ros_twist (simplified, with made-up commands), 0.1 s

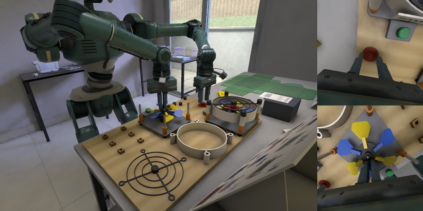R 393 106 83, 1 0 -100, -39 -92 0, 7. L 405 352 51, 0 0 -100, 0 -100 0, 37. Base. Camera 912 -298 394, -73 54 -42, 61 79 -4

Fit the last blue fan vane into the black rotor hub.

right_twist: {linear: {x: 0.000, y: 0.000, z: 0.000}, angular: {x: 0.00, y: 0.00, z: 0.00}}
right_gripper: {position: 0.000}
left_twist: {linear: {x: 0.001, y: -0.001, z: -0.052}, angular: {x: 0.00, y: 0.00, z: 0.00}}
left_gripper: {position: 0.037}
cmd_vel: {linear: {x: 0.000, y: 0.000}, angular: {z: 0.00}}
